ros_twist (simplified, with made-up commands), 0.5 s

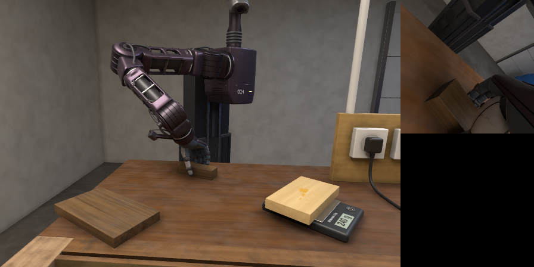R 219 -352 17, 19 9 -98, -44 90 0, 39, tips 13 11 105, 18 63 106, 3 61 105, -11 62 102, -23 63 92. Camera 763 -811 271, -74 65 -20, 66 75 2

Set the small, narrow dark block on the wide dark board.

twist: {linear: {x: 0.000, y: 0.000, z: 0.000}, angular: {x: 0.00, y: 0.00, z: 0.00}}
gripper: {position: 0.019}
thumb: {thumb_x: 0.008, thumb_y: 0.082, thumb_z: -0.033}
index: {index_x: -0.002, index_y: -0.049, index_z: -0.014}
middle: {middle_x: 0.000, middle_y: -0.020, middle_z: -0.009}
ring: {ring_x: 0.002, ring_y: -0.014, ring_z: -0.002}
little: {little_x: 0.000, little_y: -0.005, little_z: 0.000}
